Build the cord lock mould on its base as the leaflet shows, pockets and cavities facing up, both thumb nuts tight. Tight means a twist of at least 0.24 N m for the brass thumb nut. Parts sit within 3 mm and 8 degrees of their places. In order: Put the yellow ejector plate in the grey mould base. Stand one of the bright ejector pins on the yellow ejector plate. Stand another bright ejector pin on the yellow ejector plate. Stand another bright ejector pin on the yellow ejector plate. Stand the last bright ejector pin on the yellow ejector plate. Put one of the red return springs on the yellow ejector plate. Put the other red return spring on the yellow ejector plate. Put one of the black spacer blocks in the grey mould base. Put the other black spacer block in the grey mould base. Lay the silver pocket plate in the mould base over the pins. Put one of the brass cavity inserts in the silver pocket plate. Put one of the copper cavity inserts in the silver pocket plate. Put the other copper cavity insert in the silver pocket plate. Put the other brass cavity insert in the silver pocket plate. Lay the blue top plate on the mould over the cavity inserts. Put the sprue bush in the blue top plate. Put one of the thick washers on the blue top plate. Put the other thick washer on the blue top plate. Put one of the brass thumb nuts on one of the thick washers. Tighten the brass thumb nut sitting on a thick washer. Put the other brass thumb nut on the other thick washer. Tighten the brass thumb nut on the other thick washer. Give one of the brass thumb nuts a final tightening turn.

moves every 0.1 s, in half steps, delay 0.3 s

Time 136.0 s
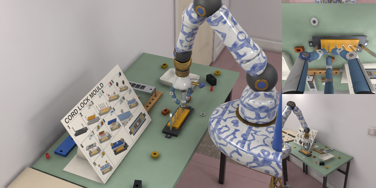C536 R529788626500600500416500446018t500483646i515508647m486509647e547656587

R556454567501490498500
R572496587500488497500
R577530593500488497500
R577544593501488498500e487532581
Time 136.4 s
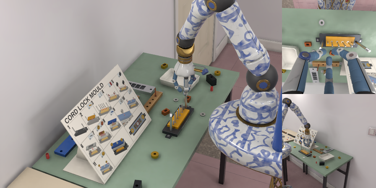C536 R534771632499600500418499443018t500483646i515508647m486509647e559648584

R574550587502488501500e490536587
R573554585502488501500
R573554585501488498500
R568552579501488498500
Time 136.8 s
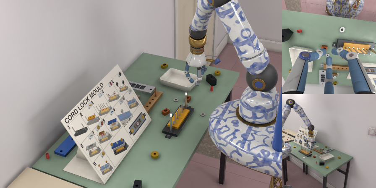C536 R551777652500600499424499435018t500483646i515508647m486509647e557654601

R556544565503490500500
R545534553503492500500
R530522536502494501500
R518514522502496501500
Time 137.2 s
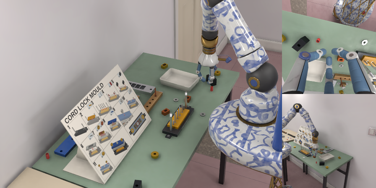C536 R564787667500600499429499429018t500483646i515508647m486509647e559661616

hold
R502502501
R500500500
hold
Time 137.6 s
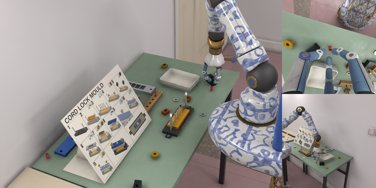C536 R572793676500600499433499426018t500483646i515508647m486509647e563667625

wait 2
Rt500498500i501501500m498501500
Rt500495502
Rt500495502
Rt500495502i501501500m498501500
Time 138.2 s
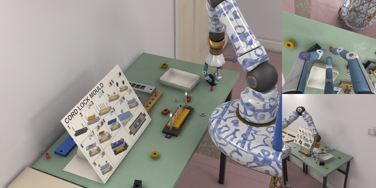C536 R572793676500600500433500426018t500483646i515508647m485509647e563667625

Rt500495502i501501500
Rt500495502i501501500m498501500
Rt500495502i502501500
Rt500495501m498501500
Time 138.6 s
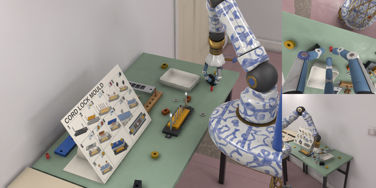C536 R572793676500600500433500426025t500477649i516509647m483510647e563667625

Rt500495501
Rt500495501i502501500m498501500
Rt500495501
Rt500494501m498501500
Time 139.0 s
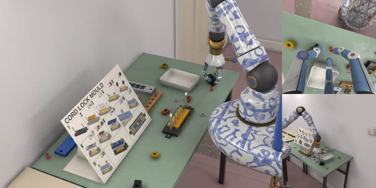C536 R572793676500600500433500426032t500470651i518510647m481511647e563667625

Rt500489501i502502500
R498506499t500489501
R497514498t500489501
R497524498t500489500e491516508
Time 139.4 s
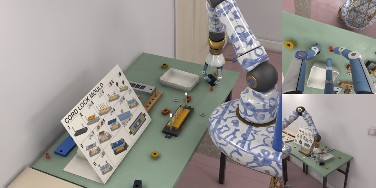C536 R572793676500600500433500426040t500463652i520511647m479512647e563667625

R498530499t500489500
R498530499t500489499
R500526500t500489499
R500518500t500489499
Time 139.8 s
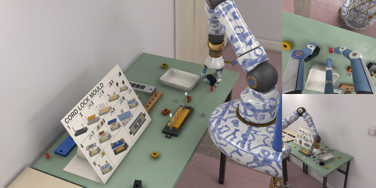C536 R571797675500600500433500426050t500450653i521512647m479512647e562669627

R498510499t500489498
Rt500489498
Rt500489497
Rt500489497
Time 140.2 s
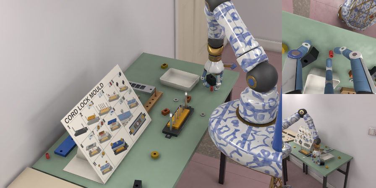C536 R571802675500600500433500426059t500436652i521513647m479512647e562672629

Rt500489497
Rt500490496
Rt500490496
Rt500490495
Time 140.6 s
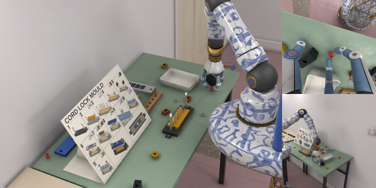C536 R571802675500600500433500426069t500421648i521513647m479512647e562672630

Rt500490495
Rt500490495i497498501m503498501
Rt500490494
Rt500491494
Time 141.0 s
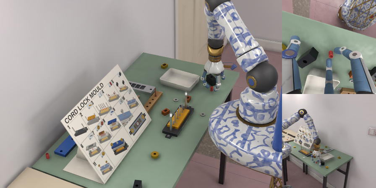C536 R571802675500600500433500426077t500410643i521513647m479512647e562672630

Rt500492494i497498501m503498501
Rt500492494i497498501m503498501
Rt500494495
Rt500495495i497498500m504498500
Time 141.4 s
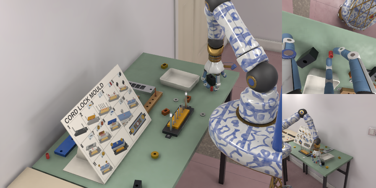C536 R571802675500600500433500426081t500396635i518511648m482511648e562672630

Rt500495495i496498499m504497499
Rt500494494i496497499m505497499
Rt500493493i496497499m505497498
Rt500495495i496498499m505497498
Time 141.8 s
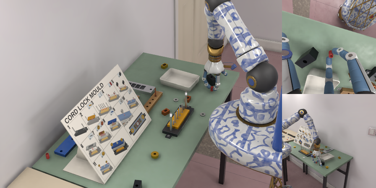C536 R571802675500600500433500426080t500390630i515509649m485509649e562672630

Rt500496496m506498498
Rt500497497i495500499
R500498500
R501492496t500500499i494500499
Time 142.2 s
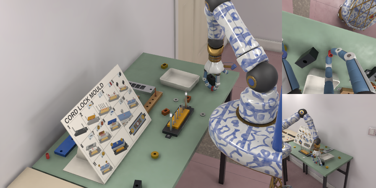C536 R571802675500600500433500426081t500383623i513507648m488506648e562672630

R500484487500498500500t500501501i494499499
R497474472500496500500e515468478
R495464455500494500500
R489454433500492500500
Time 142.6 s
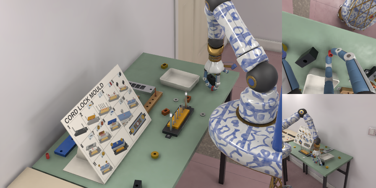C536 R571801674500600500433500426080t500384623i513507649m488505648e562672629

R480448415498490499500
R468442408498490499500
R458440408498488499500
R444442413497488500500
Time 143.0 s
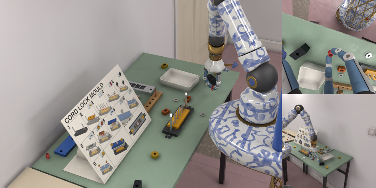C536 R569793663500600501437500423081t500382622i513507650m488506648e564663621

R431442420497488500500
R416448432498488499500e496472418
R406458441498488499500e489484433
R403482454497488500500e476500463
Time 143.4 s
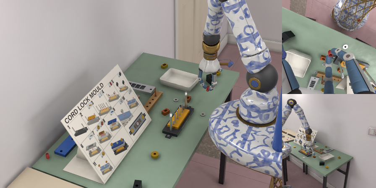C536 R559780644500600500443500418081t500382622i513507650m488506648e565651602

R409508467499488502500e460512486
R434534481499492502500
R463550492499496502500
R486544499
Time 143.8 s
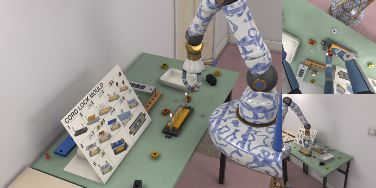C536 R539774633500600500451500413081t500382622i513507650m488506648e563647588

R496528499
R501512498
hold
hold
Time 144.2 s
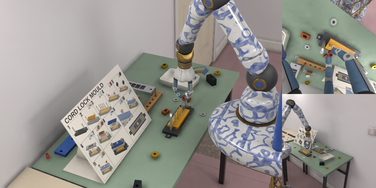C536 R532783631500600500454500411081t500382622i513507650m488506648e553653592

R500500500500498500500
hold
hold
hold
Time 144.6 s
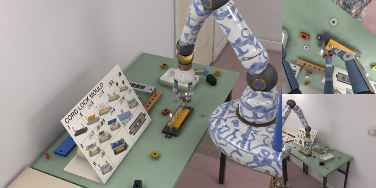C536 R532784631500600500454500411081t500382622i513507650m488506648e553653592

R497508500499500494500
R496516502499500489500
R493520502497500490500
R496518502498500493500
R499514502
